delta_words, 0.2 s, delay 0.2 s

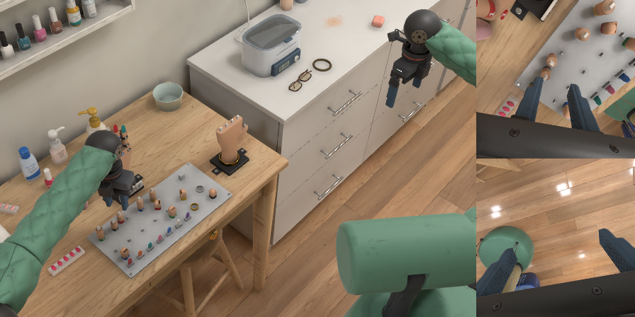R 457 1045 1207, 0 100 0, 73 0 68, 110. L -305 1212 953, 1 100 0, 96 -1 -28, 34. Base. Camera 1313, 1 74 68, 100 -1 0

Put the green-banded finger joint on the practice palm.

R right 0 tipaway 0 L left 48 down 19 near 40 cw 25 B500500500
